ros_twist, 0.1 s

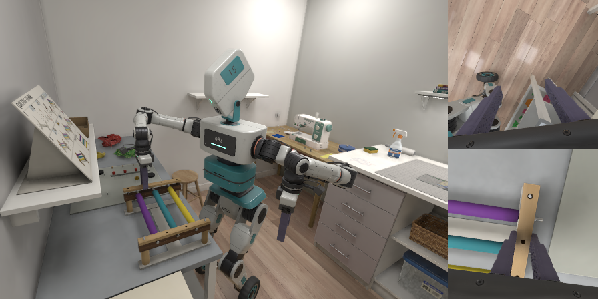R 440 -205 139, 1 0 -100, -35 -94 -1, 25. L 301 451 173, 0 0 -100, 97 26 0, 80. Base. Camera 965 675 709, -74 -58 -35, -63 77 7

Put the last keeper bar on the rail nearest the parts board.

right_twist: {linear: {x: 0.001, y: 0.000, z: -0.035}, angular: {x: 0.00, y: 0.00, z: 0.00}}
right_gripper: {position: 0.015}
left_twist: {linear: {x: 0.000, y: 0.000, z: 0.000}, angular: {x: 0.00, y: 0.00, z: 0.00}}
left_gripper: {position: 0.080}
cmd_vel: {linear: {x: 0.000, y: 0.000}, angular: {z: 0.00}}
